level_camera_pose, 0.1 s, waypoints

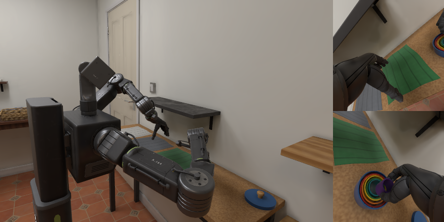R 158 432 832, 0 100 0, 42 0 91, 35, tips 12 17 104, 17 65 106, 4 65 105, -10 59 102, -23 61 92. L -21 348 995, 0 100 0, -77 0 -64, 81, tips 13 10 103, 18 -89 104, 3 -90 105, -11 -90 102, -24 -88 86. Base. Camera 519, 1 20 98, 100 -3 0
R539608458500600500542500591035t500500500i500500500m500500500r500500500l500500500 L495587499500600500423500436081t500500500i500500500m500500500r500500500l500500500 B500500500

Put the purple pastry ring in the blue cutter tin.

R537609460500600500542500591021t501505499i500496499m500499499
